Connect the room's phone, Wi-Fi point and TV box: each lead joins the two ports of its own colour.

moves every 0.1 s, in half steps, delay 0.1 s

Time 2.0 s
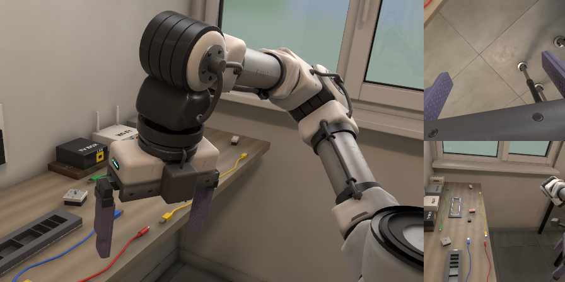C521 R492575353488599511583504556110e550542417

hold
B501499500
B504495500
B509489500
B514483500
B519478500
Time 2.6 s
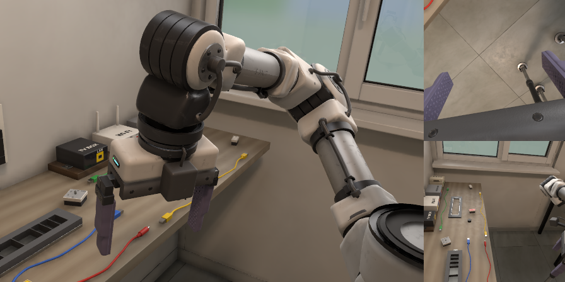C521 R492575355488599512583503556110e549542419

B523474501
B526469501
B529465501
B532461500
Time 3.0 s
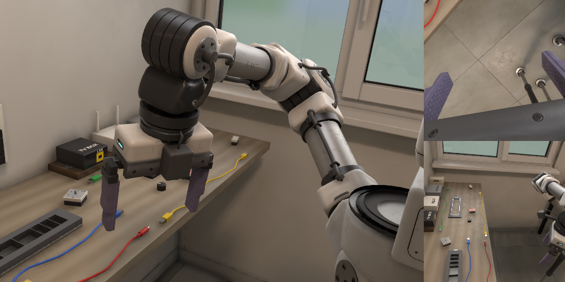C521 R490575368488599511583503556110e547542433

B535459500
B537457501
B539455501
B539454501
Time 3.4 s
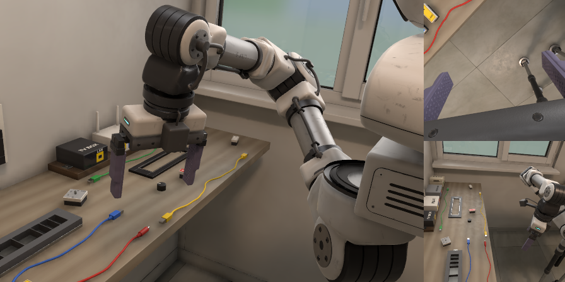C521 R487575390488599511582504556110e545542454

B539454501
B538455501
B537456501
B535458500
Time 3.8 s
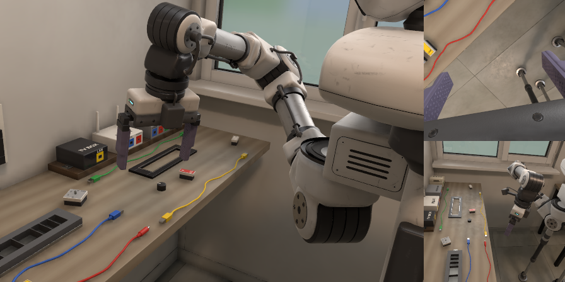C521 R484575414488599511582504557110e541542478

B533461500
B531464500
B528468501
B524472501
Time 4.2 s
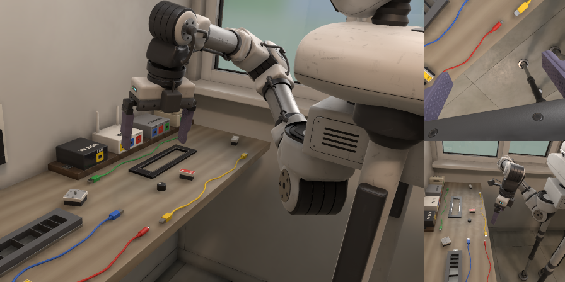C521 R481575435488599511582504557110e539542499

B519477501
B515482500
B511487500
B506493500
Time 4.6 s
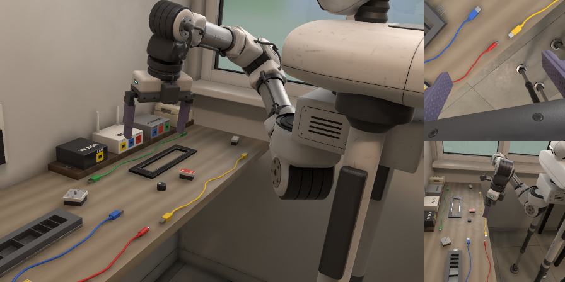C521 R480575447488599511582504557110e537542512

hold
hold
hold
hold
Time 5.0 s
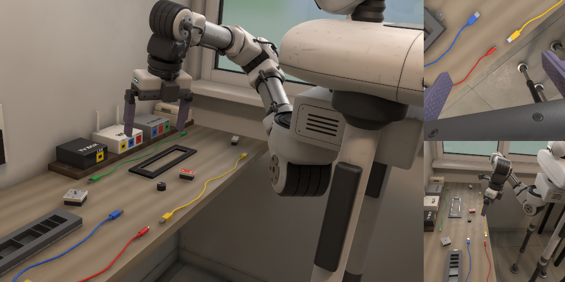C521 R479575450488599511582504557110e536542514

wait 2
R498500502
R488502512498502502500
R470506530498504508500e522502506
R446510558496506514500e542502510
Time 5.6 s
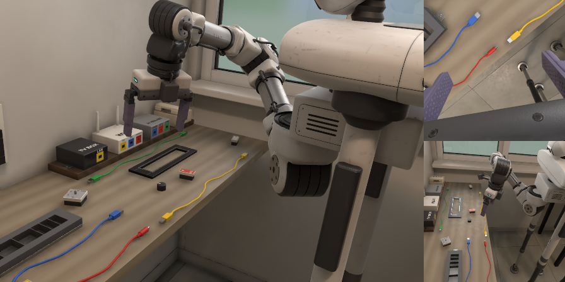C521 R478575450488599511582504557110e536542514

R428514594498508520500e562504512
R417518636502510526500e576510514
R419520680510512532500e590512512
R435520720518512532500e602512508
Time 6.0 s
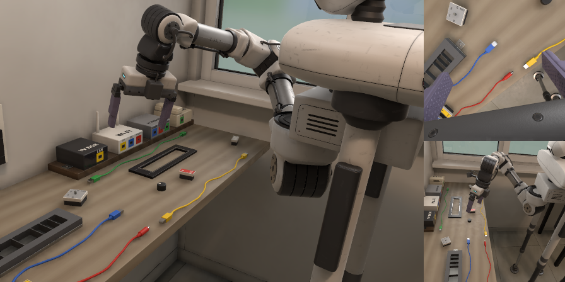C521 R465578467476596510584515552110e547543516

R465522756528512530500e610514501
R503522778538510524500e612514493
R545522782546508518500e610516487
R579520768550508508500e606514480
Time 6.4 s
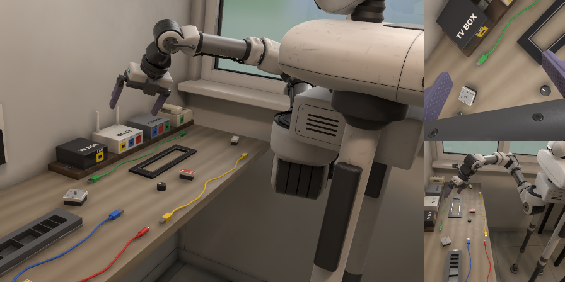C521 R456582516459587528584524549110e568546517

R605518738548506500500e594512476
R613516697544504494500e580508474
R605512650536504492500e564506476
R580510602526504492500e544504482
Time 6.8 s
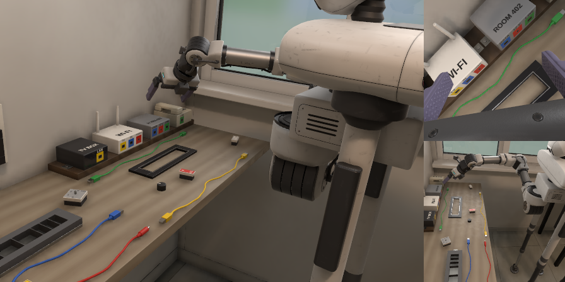C521 R474586564458573555585509552110e586549513

R548506556514502494500e524502488
R520502520
hold
hold
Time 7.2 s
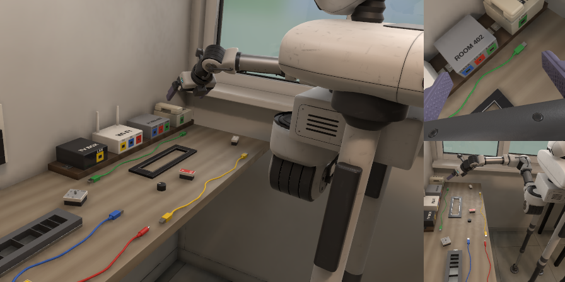C521 R486587578462567563586500551110e592549510

hold
R500516512500504500483e498522512
R504534526500508500465e494546524
R506554540500514500500e486552528
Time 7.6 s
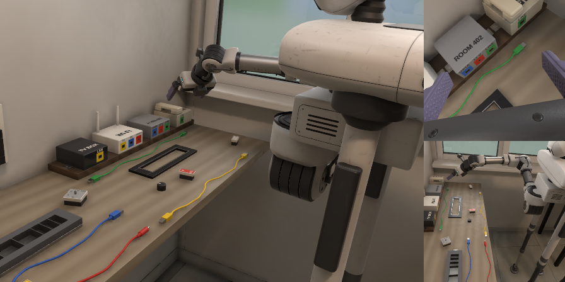C521 R486588578463567564586500551110e592551511

R508566550500516500460
R508576558500518500460
R510580562500520500460
R508578558502518500467
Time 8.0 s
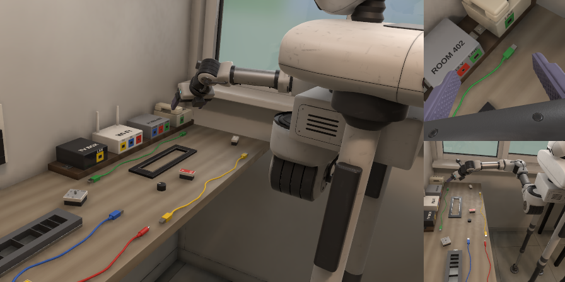C521 R487600588469567567591500541082e589560516

R506570550502514500500
R502554536502510500500
R498540522
R498520510
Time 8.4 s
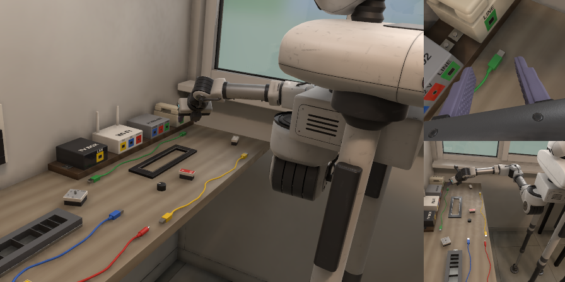C521 R488614599476567571595500531049e583568520

R500508504
hold
hold
R492516514
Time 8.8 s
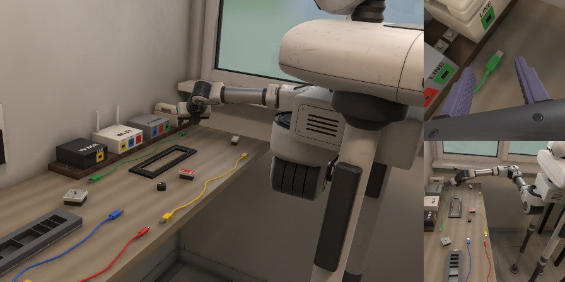C521 R488617600477567571595500531049e582570521

R482532528500502498500
R478548536
R478550534
R488548524
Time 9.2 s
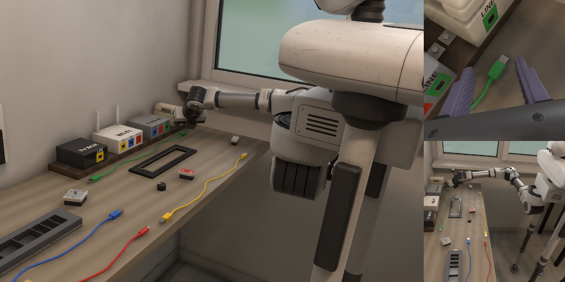C521 R485624606478567571595499530049e577574523

R494540512e484516506
R498524504e494506502
hold
hold
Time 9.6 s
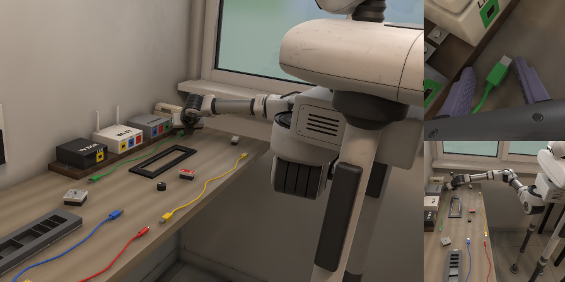C521 R483629608478566571595500530048e574578524

R500506502498500498460
R500504502498500498460
R500504502500500498460
hold
R504504502500502500466
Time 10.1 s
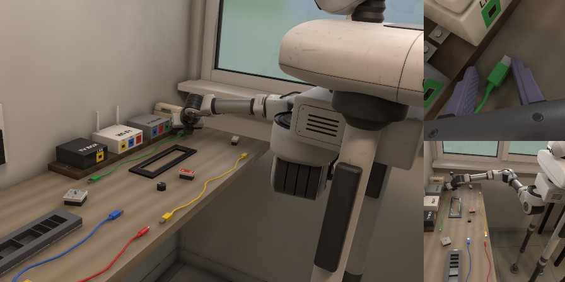C521 R483629608478567571595500530034e574578524

hold
hold
hold
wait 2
R508482498
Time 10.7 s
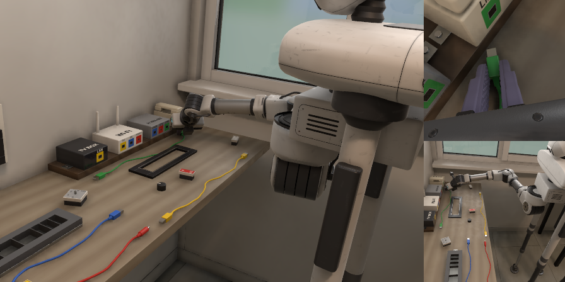C521 R483629608478566571595500530014e574578524

R514458494
R516432486498496500500
R520426474496488500500
R532438448494476498500
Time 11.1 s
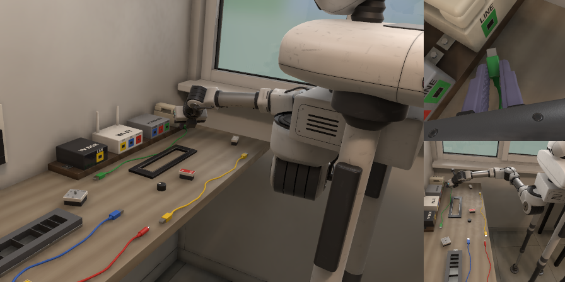C521 R486620606477567570595500531014e577574523

R544456428492466496500
R546476434492460496500
R540490456492458498500
R530502484494458498500
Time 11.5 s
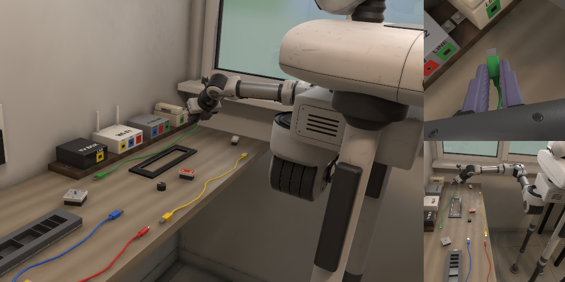C521 R494612594463571561585499552014e592567517

R524510500496458498500
R516516512496458498500
R508518516498458500500
R482512508502458502500
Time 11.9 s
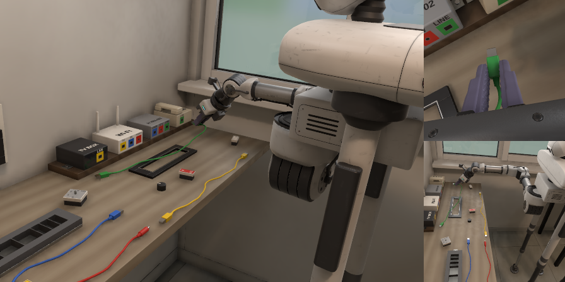C521 R498614594449573546567500575014e600572514

R456504496504462506500
R430504482506470508500
R420512476506480510500
R438526482
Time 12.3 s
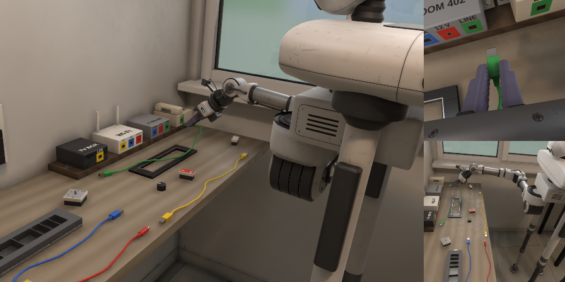C521 R488615593436569534547500588014e596581516

R466534494502496504500
R488526500
hold
hold
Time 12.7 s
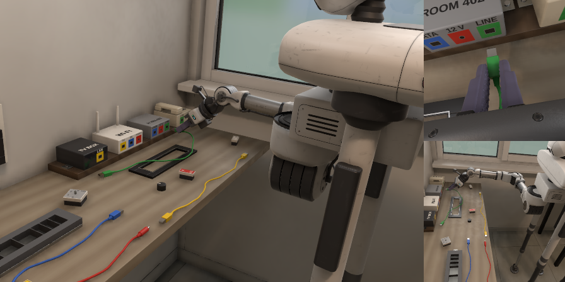C521 R482620592433567533544500590014e593586518

hold
hold
R494498506
R488496510
R480496512
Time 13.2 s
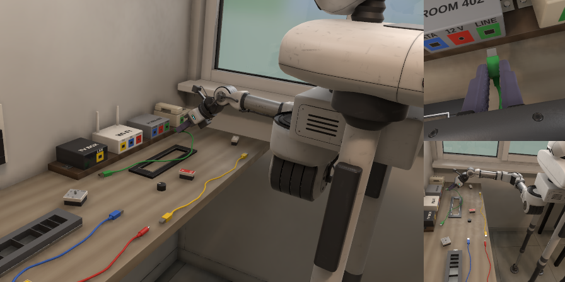C521 R481620592433567533544500590014e592586519

R478496512
R482498512
R488500508502500502500
R488500506
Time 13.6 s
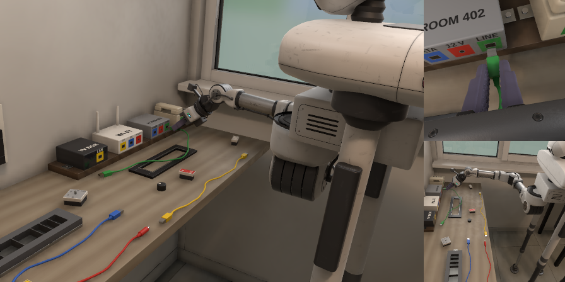C521 R477620595433567533544500590014e588585520

R488500506
R484500508
R482500510
R480500510
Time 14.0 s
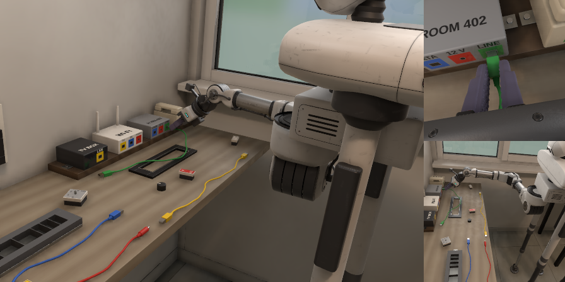C521 R475620596433566533544500590014e586586521

R480500510502502502500
R480500510
R480500510502500504500
hold
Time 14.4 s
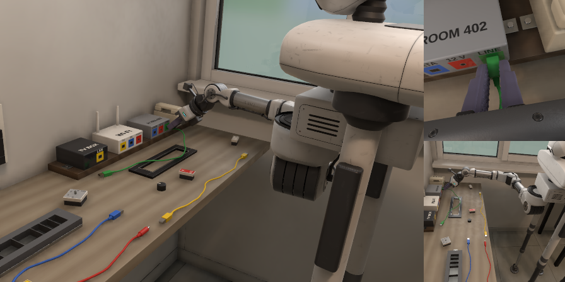C521 R473620596433567533545500590014e583585522

hold
R488500506
R496500504502500502500
R500500500
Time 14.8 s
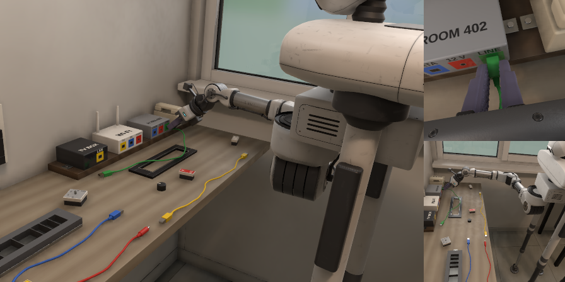C521 R473620596433566533544500590014e583586522

R502500498
R502500498500500500500
hold
hold
R502500498500500500514
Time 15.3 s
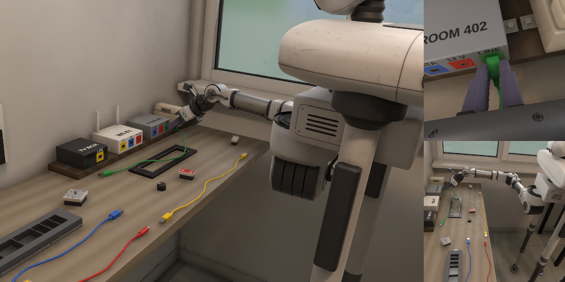C521 R473620596433566533544500590014e584586522

hold
hold
hold
hold
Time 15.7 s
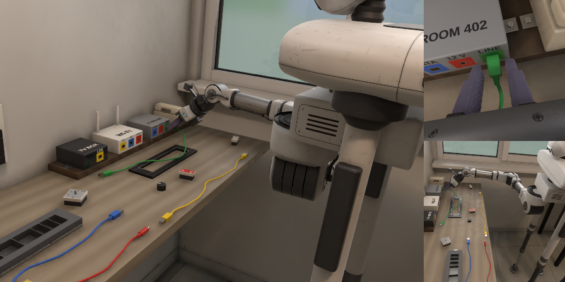C521 R474620596433566533544500590028e584586522

hold
R510480496
R516462490
R518444474500494500500
R508446452500488498500
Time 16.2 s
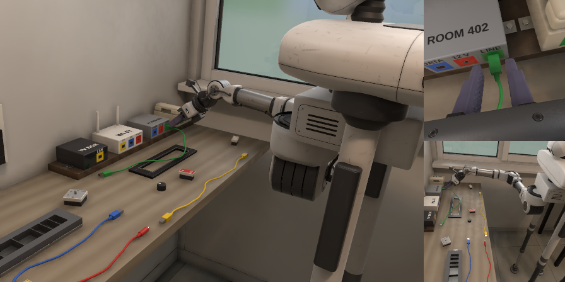C521 R476615595433566533544500590028e586584521

R490464426498478498500
R466488406498470498500
R454504396498464498500
R450508392500464496500
